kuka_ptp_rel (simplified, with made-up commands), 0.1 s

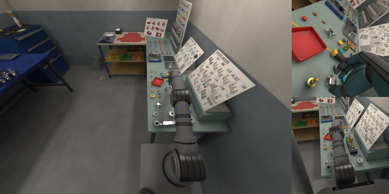R joints -1 63 -14 49 6 34 9, 711 -67 896, -1 -1 -100, 96 -26 0, 21, tips 12 22 104, 20 56 106, 6 56 105. Torso joints 548. Base. Head 0 50. Camera 17 159 1516, 64 0 -77, 0 -100 0

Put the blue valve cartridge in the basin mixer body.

PTP_REL {A1 -0.22, A2 0.76, A3 -0.12, A4 -0.60, A5 -0.07, A6 -0.11, A7 0.42}
GRIP(21.0)
